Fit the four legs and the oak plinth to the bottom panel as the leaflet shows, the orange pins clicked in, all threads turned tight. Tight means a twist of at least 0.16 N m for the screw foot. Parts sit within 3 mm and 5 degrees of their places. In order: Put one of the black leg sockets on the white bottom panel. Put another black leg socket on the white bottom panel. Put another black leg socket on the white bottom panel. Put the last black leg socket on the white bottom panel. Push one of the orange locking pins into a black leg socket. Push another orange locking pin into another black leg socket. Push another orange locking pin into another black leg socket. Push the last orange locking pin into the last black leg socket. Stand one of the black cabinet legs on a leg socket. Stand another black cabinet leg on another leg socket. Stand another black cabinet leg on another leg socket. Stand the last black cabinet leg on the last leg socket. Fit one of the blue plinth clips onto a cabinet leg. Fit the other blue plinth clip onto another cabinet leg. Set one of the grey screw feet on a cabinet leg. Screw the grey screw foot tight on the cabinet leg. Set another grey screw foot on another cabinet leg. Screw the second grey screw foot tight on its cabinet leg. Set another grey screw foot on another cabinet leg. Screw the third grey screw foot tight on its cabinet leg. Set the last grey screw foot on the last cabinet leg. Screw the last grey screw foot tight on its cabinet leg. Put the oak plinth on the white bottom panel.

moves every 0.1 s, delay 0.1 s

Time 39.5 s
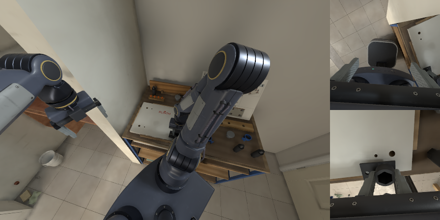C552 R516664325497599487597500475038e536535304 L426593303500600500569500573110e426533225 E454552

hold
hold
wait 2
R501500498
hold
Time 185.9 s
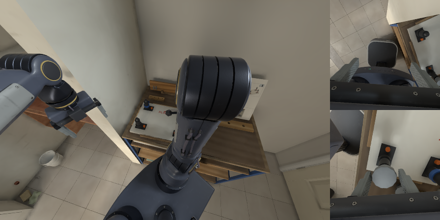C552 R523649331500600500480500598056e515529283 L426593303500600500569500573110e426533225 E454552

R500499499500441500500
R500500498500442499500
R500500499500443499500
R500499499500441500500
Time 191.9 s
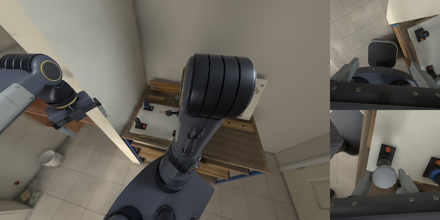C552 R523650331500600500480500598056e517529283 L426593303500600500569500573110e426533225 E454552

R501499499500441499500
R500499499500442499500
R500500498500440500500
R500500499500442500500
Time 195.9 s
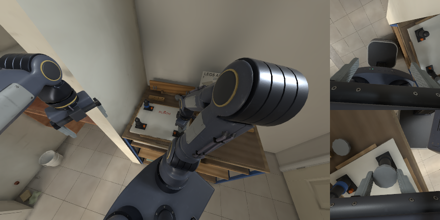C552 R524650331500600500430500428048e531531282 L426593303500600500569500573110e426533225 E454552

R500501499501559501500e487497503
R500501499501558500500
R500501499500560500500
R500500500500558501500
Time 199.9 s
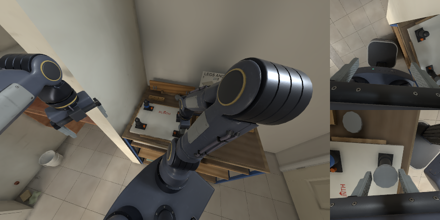C552 R523650331500600500501500400056e534531282 L426593303500600500569500573110e426533225 E454552

R500499499500489500500
hold
hold
hold
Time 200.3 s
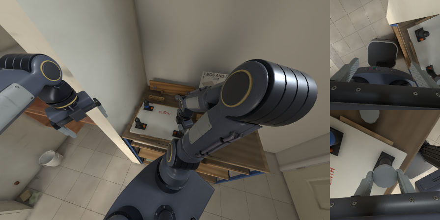C552 R523650331500600500528500404048e536532282 L426593303500600500569500573110e426533225 E454552

R500500499500501500493
R500500499500501500504
hold
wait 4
R500500499500523500500
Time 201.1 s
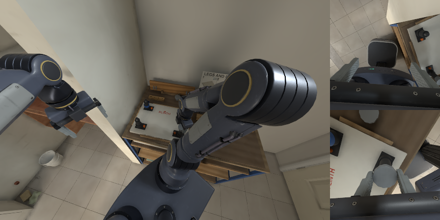C552 R523650331500600500528500404048e536532282 L426593303500600500569500573110e426533225 E454552

R500500499500546500500
R500500499500554500500
R500500499501556501500e489498501
R500500499501555501500
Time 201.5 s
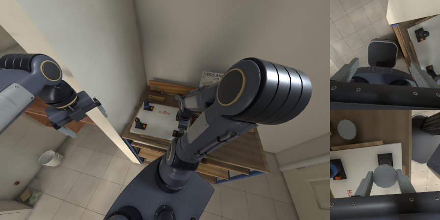C552 R523650331501600500463500407048e534531283 L426593303500600500569500573110e426533225 E454552

R500500499500554500500
R500500499500554500500
R500500499500555501500
R500500499500555501500
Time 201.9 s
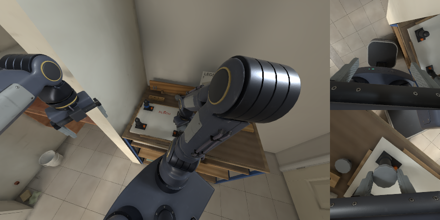C552 R523651331501600500407501464048e529530283 L426593303500600500569500573110e426533225 E454552

R500500499500556501500
R499500499500555501500e487499502
R499500499501556501500
R499500499501555501500
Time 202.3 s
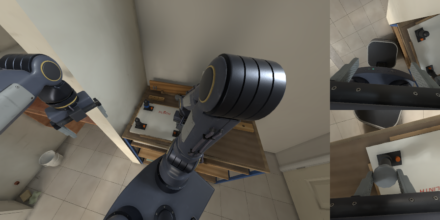C552 R524651331501600500411501546048e525530284 L426593303500600500569500573110e426533225 E454552

R500500500501554501500
R500500500501555501500
R500500500501556501500
R500500500501556500500
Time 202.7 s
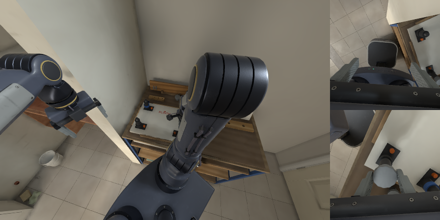C552 R524651331500600499475501597048e520529284 L426593303500600500569500573110e426533225 E454552

R500500500501555500500e480500504
R500500500502555500500
R500500500502552500500
R500500500501534500500
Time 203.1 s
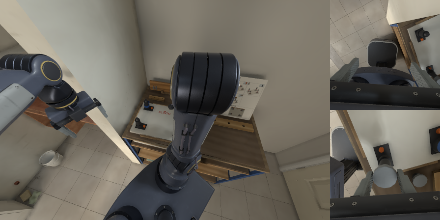C552 R523651331500600500553500585049e512529286 L426593303500600500569500573110e426533225 E454552

R501500499500513500500
R501500499
R501500499500502500500
hold
R501500499500501500500
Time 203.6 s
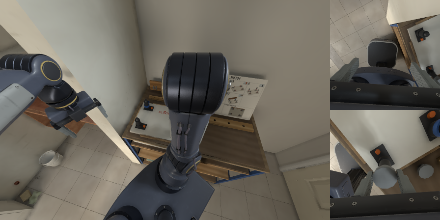C552 R523651331500600500568500573048e509530286 L426593303500600500569500573110e426533225 E454552

R501500499500495500500
R501500499500489500500
R501500499500486500500
R501500499500487500518
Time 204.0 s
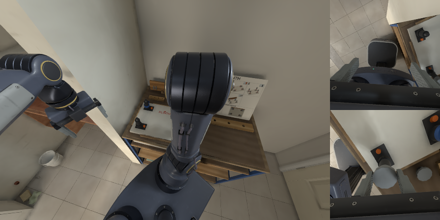C552 R523651331500600500560500580048e510529286 L426593303500600500569500573110e426533225 E454552

R500500499501492500500
hold
R500500499500499500500
hold
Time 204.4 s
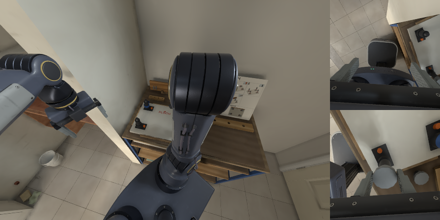C552 R523651331500600500552500585057e511529286 L426593303500600500569500573110e426533225 E454552

hold
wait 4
R501499498
hold
hold
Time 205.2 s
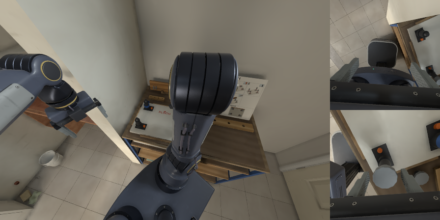C552 R524651331500600500552500586066e512529286 L426593303500600500569500573110e426533225 E454552

hold
R501489499
R503479500500497500500
R504480501500480500500
R505489502500461500500
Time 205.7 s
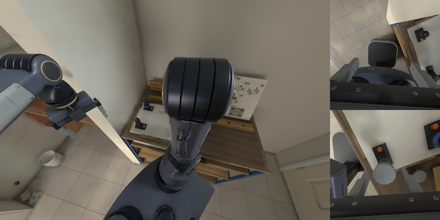C552 R524646331500600500550500586066e508529281 L426593303500600500569500573110e426533225 E454552

R508493504500451500500
R509493504500447499500
R509493504500444499500e516500497
R509494504500444500500e515501500
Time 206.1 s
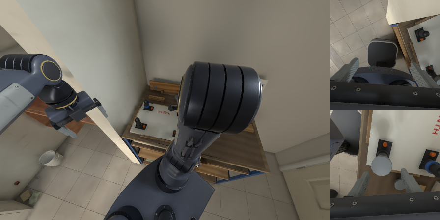C552 R527642333500600500485500599066e516529277 L426593303500600500569500573110e426533225 E454552

R510496505500445500500
R510497505500446499500
R512500505500444499500
R514502507500444500500
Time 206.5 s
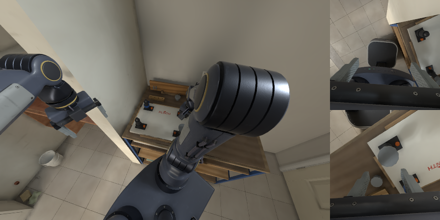C552 R531641335500600500416500555066e523530277 L426593303500600500569500573110e426533225 E454552

R516505508500445500500
R517507508500445499500
R517509507500444499500
R516509507500446499500
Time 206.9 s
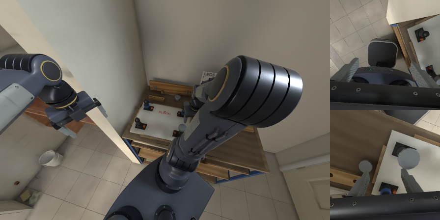C552 R538643339500600500404500473066e530530283 L426593303500600500569500573110e426533225 E454552

R516509508501444500500
R516509508500445500500
R517510508500444499500
R517510507501444499500
